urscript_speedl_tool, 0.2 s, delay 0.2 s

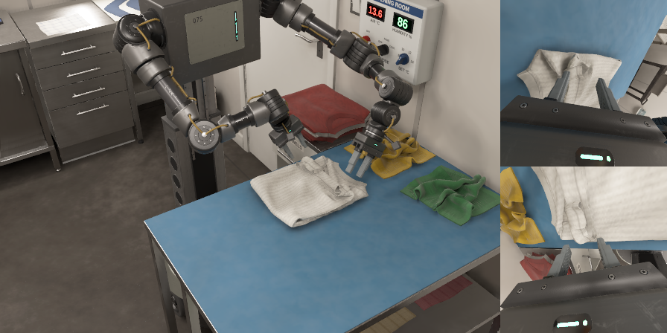R 121 1039 1560, 40 90 15, -78 43 -46, 50. L 299 1033 1410, -47 78 -40, -68 -61 -40, 50. Base. Camera 1959, -2 58 82, 100 4 0

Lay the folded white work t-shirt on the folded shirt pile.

speedl(in_tool([-0.001, 0.003, 0.001, 0.01, 0.01, 0.00]), a=5) # right
rq_move(133) # right
speedl(in_tool([0.000, 0.000, 0.000, 0.00, 0.00, 0.00]), a=5) # left
rq_move(139) # left
set_base([0.000, 0.000, 0.00])
